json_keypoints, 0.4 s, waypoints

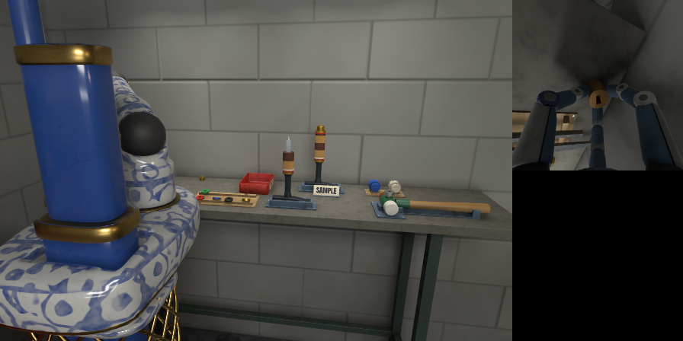R 586 421 27, 27 0 -96, 95 -19 27, 29, tips 0 -23 147, 19 11 146, -20 11 146. Base. Camera -684 -406 431, 95 16 -28, 17 -99 -1
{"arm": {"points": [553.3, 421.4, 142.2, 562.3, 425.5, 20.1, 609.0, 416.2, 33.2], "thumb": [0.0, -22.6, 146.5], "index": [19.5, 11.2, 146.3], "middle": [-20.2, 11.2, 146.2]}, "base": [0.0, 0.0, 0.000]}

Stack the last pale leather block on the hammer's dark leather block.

{"arm": {"points": [553.1, 421.5, 144.6, 558.7, 424.4, 23.5, 592.1, 417.9, 29.9], "thumb": [0.0, -19.4, 145.3], "index": [15.1, 8.8, 144.5], "middle": [-15.5, 8.8, 144.3]}, "base": [-0.1, 0.0, 0.000]}
